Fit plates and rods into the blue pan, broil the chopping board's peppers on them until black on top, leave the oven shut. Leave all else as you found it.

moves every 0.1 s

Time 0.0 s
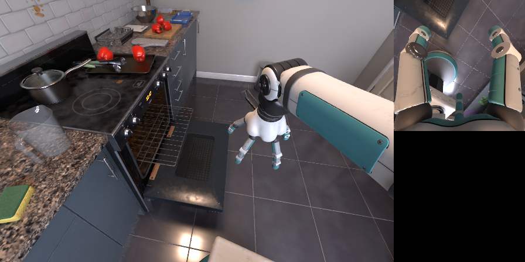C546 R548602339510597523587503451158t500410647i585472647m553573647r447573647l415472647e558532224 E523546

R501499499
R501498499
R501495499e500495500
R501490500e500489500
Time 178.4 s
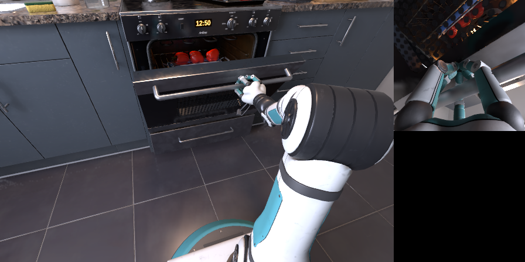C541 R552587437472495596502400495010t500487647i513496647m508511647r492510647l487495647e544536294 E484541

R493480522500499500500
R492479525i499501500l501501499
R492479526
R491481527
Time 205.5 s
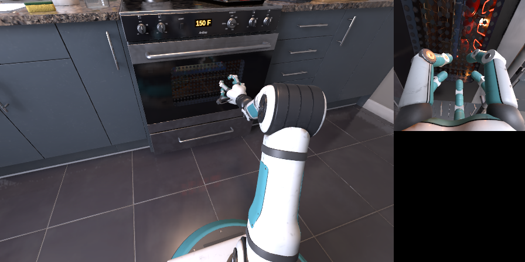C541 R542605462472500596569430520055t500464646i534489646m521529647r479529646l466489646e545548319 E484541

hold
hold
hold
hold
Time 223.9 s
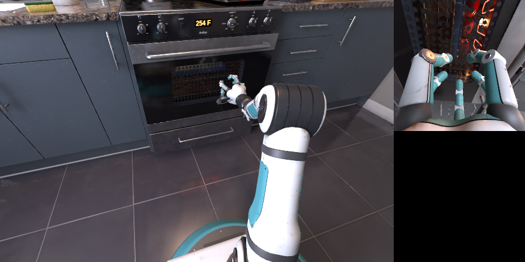C541 R542605462472500596569430520055t500464646i534489646m521529647r479529646l466489646e545548319 E484541

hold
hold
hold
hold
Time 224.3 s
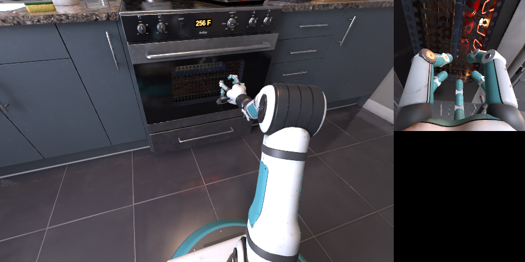C541 R542605462472500596569430520055t500464646i534489646m521529647r479529646l466489646e545548319 E484541

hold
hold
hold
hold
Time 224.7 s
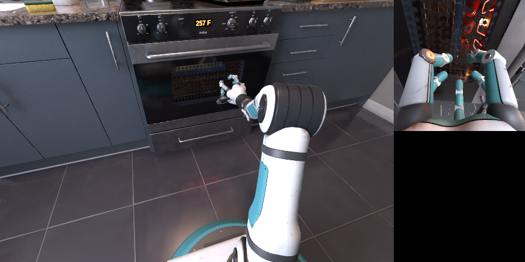C541 R542605462472500596569430520055t500464646i534489646m521529647r479529646l466489646e545548319 E484541

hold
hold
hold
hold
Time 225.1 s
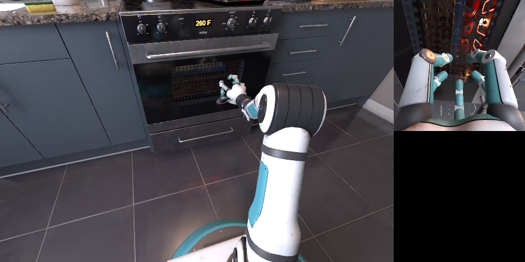C541 R542605462472500596569430520055t500464646i534489646m521529647r479529646l466489646e545548319 E484541

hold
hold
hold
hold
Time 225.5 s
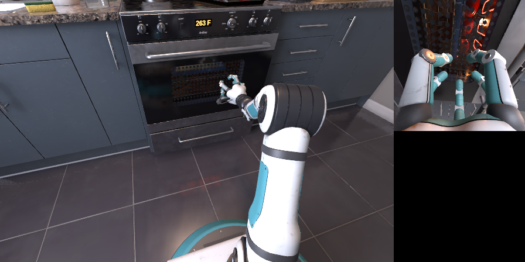C541 R542605462472500596569430520055t500464646i534489646m521529647r479529646l466489646e545548319 E484541

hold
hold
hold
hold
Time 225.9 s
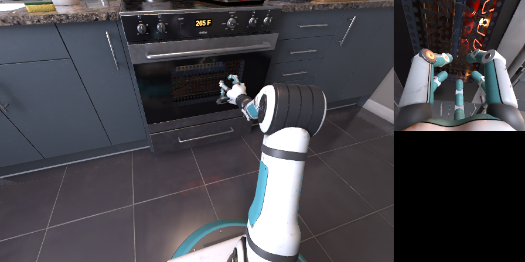C541 R542605462472500596569430520055t500464646i534489646m521529647r479529646l466489646e545548319 E484541

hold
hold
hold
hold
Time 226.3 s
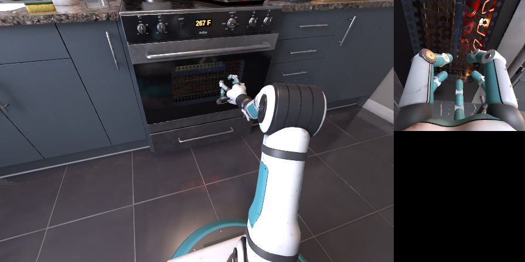C541 R542605462472500596569430520055t500464646i534489646m521529647r479529646l466489646e545548319 E484541

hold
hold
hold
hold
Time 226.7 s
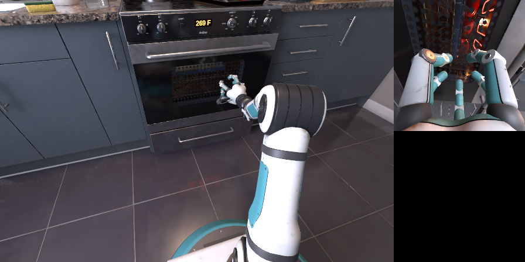C541 R542605462472500596569430520055t500464646i534489646m521529647r479529646l466489646e545548319 E484541

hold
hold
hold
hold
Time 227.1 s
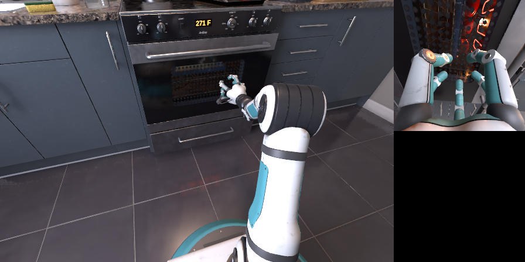C541 R542605462472500596569430520055t500464646i534489646m521529647r479529646l466489646e545548319 E484541

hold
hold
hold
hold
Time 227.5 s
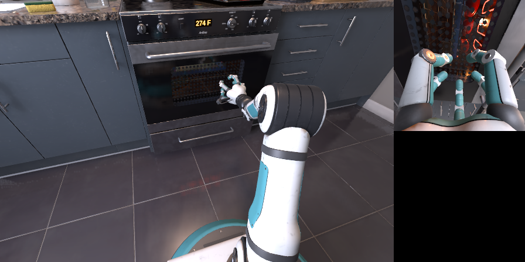C541 R542605462472500596569430520055t500464646i534489646m521529647r479529646l466489646e545548319 E484541

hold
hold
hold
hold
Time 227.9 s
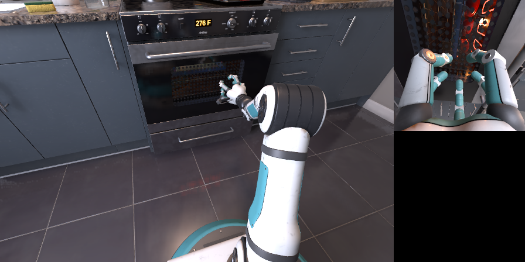C541 R542605462472500596569430520055t500464646i534489646m521529647r479529646l466489646e545548319 E484541

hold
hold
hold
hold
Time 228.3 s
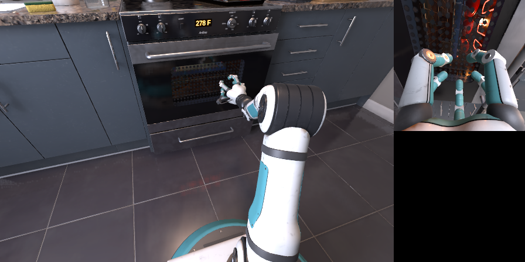C541 R542605462472500596569430520055t500464646i534489646m521529647r479529646l466489646e545548319 E484541

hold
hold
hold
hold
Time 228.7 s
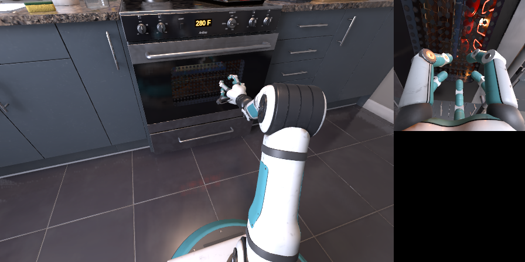C541 R542605462472500596569430520055t500464646i534489646m521529647r479529646l466489646e545548319 E484541

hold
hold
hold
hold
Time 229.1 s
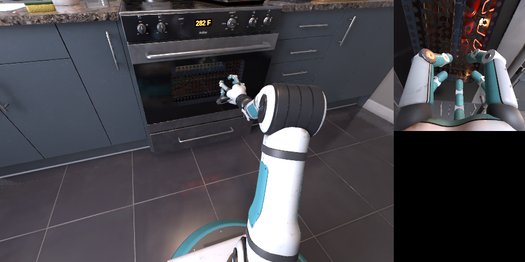C541 R542605462472500596569430520055t500464646i534489646m521529647r479529646l466489646e545548319 E484541

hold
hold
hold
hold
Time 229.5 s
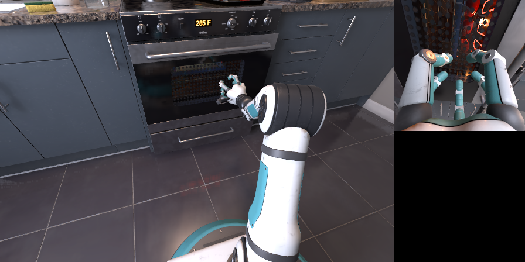C541 R542605462472500596569430520055t500464646i534489646m521529647r479529646l466489646e545548319 E484541

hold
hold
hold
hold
